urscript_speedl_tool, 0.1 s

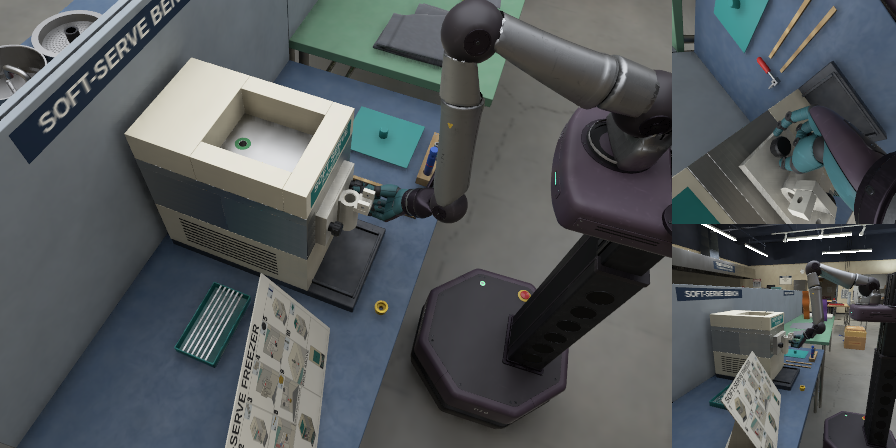R 94 933 719, -94 3 35, 14 94 31, 14, tips 0 27 125, 30 67 125, 6 45 70, -10 42 62, -21 41 56. Base. Camera 1188, 3 83 55, 100 -4 0

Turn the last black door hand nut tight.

speedl(in_tool([0.000, 0.000, 0.000, 0.00, 0.00, 0.00]), a=5)
rq_move(255)
set_thumb([0.058, 0.057, 0.001])
set_index([-0.037, -0.059, -0.010])
set_middle([0.000, 0.000, 0.000])
set_ring([0.000, 0.000, 0.000])
set_little([0.000, 0.000, 0.000])
set_base([0.000, 0.000, 0.00])
